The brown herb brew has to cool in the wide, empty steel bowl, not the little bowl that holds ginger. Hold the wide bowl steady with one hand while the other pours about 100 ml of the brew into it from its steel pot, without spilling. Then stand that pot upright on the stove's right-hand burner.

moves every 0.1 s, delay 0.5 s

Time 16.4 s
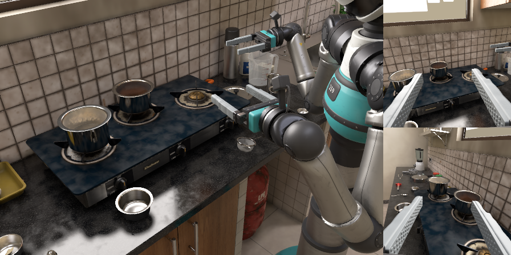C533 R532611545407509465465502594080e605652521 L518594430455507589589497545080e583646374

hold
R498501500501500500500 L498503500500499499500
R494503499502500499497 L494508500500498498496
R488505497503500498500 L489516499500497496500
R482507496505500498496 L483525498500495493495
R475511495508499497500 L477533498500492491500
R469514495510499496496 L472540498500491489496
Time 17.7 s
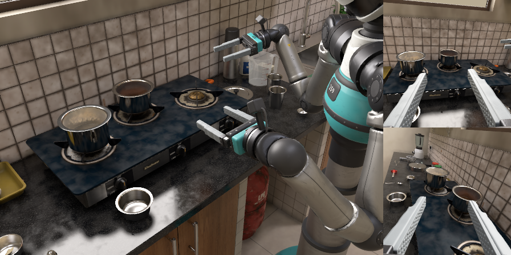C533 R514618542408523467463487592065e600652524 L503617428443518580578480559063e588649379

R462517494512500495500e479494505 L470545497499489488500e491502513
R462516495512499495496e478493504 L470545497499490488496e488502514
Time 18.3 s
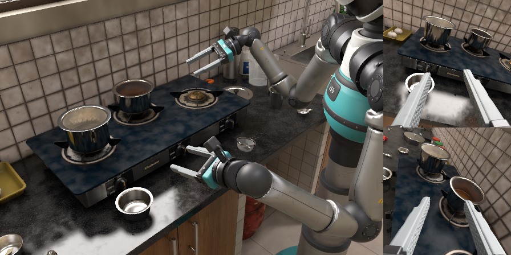C533 R491628538412539473460469586056e587648527 L485643426434533567556463574053e586652387

R468513496509500496500 L474540497500490489500
R474511497508500497497e480491495 L478535497499491490500
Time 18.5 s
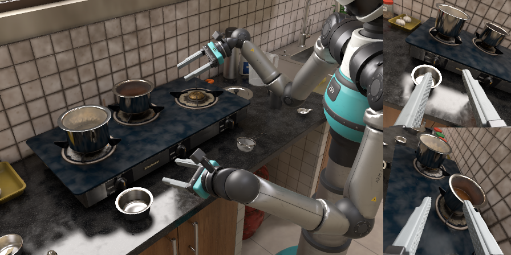C533 R483631536414544475458464583052e582647528 L479653425433540563547458577049e582652390

R482508498506500498500e485494495 L484527498499493492500
R487505497504500498500 L489518498499496495500
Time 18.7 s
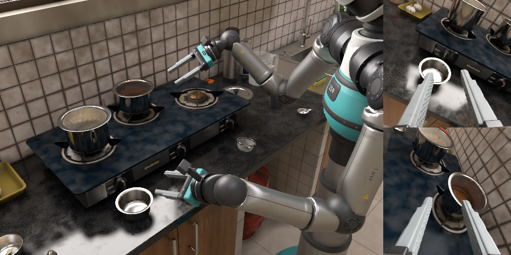C533 R475635535415549479456458579048e577644528 L472663425432546557537454581044e578651393

R493503498 L494510499500498498500
L497503500500499499500
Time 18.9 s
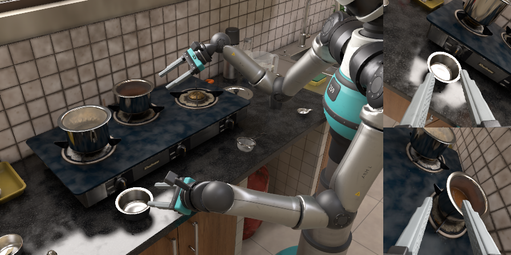C533 R467638534417553483455454576048e572642528 L467672424432552553527451583041e574650395

hold
R500500500
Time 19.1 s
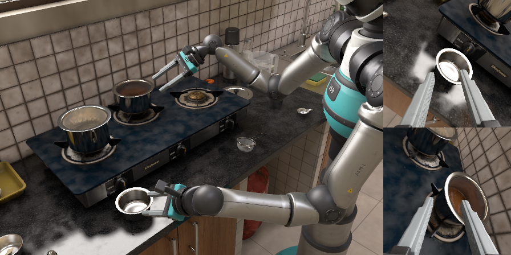C533 R463639533418555485454451574045e569641527 L463678424433556549520450584041e570649397

hold
R498502500 L499502501
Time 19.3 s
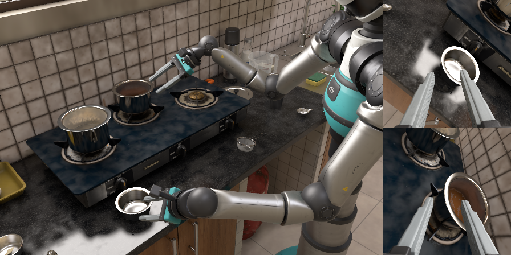C533 R461640533418556486453450573045e567640527 L461681423433557548518450585041e568648398

R495504499 L496504502
R491507498 L491507505
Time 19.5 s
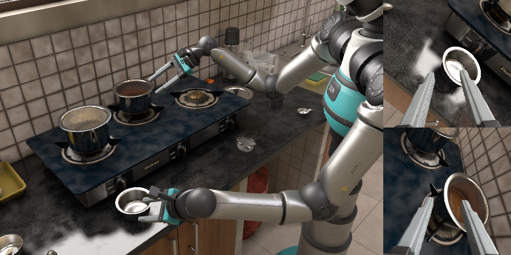C533 R461640533418556486453450573045e567640527 L461681423434558547517450585041e568648398

R486509498 L488510507500500500497
R482512497 L485514509
R480515497501500500494 L482516511500500501495
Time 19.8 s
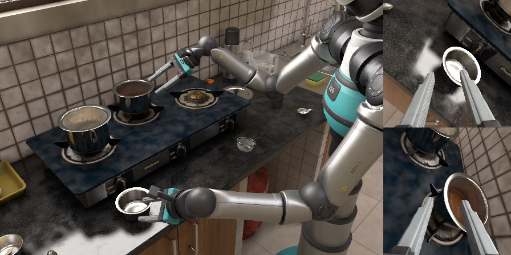C533 R461640533418556486453450573045e567640527 L461681423434558547517450585041e568648398

R480515497 L482516512
R481513497500500500492 L483514512500500500496
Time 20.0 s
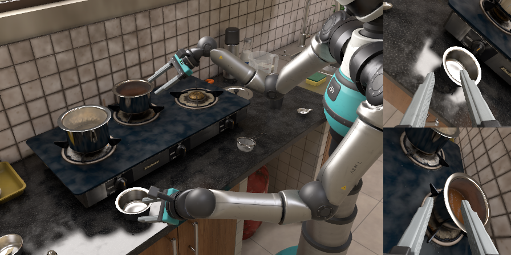C533 R460641533418556486453450573045e566639526 L460682424434558547517450585041e566647399

R485510498 L486511509
R489508499 L490508507
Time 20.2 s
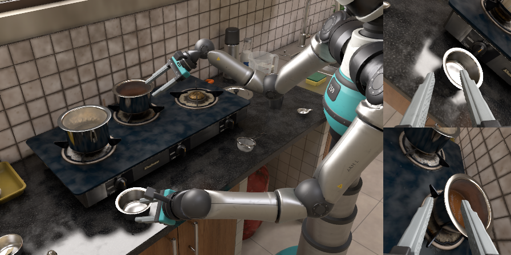C533 R456643532418556486453450573045e564638525 L457685426434558548517450585038e563646400

R492506499 L494506505
R495503499 L496504503
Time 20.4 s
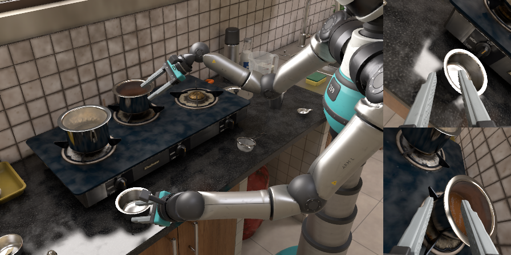C533 R452647531419556486453450573039e562637524 L453688428433557548517450585034e558643402

R497502499
R499501500500500500497 L499501500500500500497
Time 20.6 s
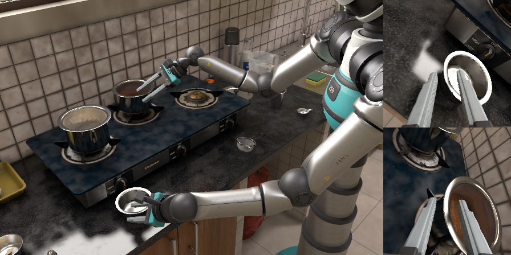C533 R448649530419556486453450573035e559636523 L450691430434558548517450585030e554640404

hold
R500499500500500500467 L500499500500500500478
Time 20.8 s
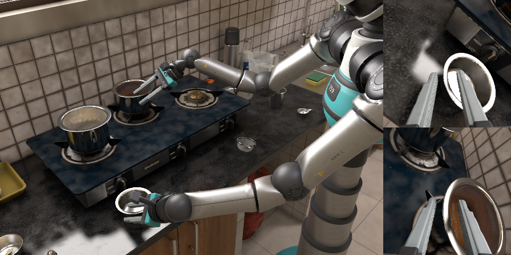C533 R446651530419556486453450573035e558635523 L448693432434558548517450585030e551638405

hold
L500500500
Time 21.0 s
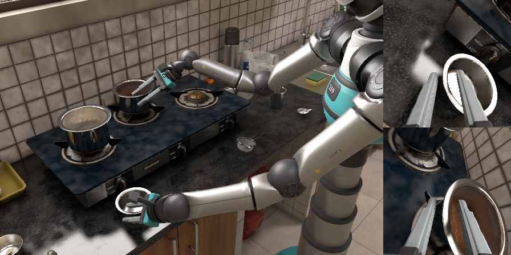C533 R445652530419556486453450573035e557634523 L447694432434558548517450585030e550637405

R501501500
hold
